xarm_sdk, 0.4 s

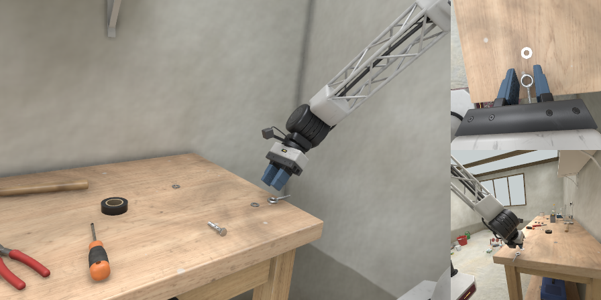R 478 247 939, -1 61 -79, 100 1 0, 27. Camera -131 893 1275, 76 -59 -28, -59 -80 8
arm.set_servo_cartesian([478.0, 247.3, 939.0, -179.9, -37.4, 90.6])
arm.set_gripper_position(241)

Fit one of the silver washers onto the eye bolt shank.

arm.set_servo_cartesian([479.5, 278.6, 924.8, -179.9, -13.4, 90.6])
arm.set_gripper_position(358)
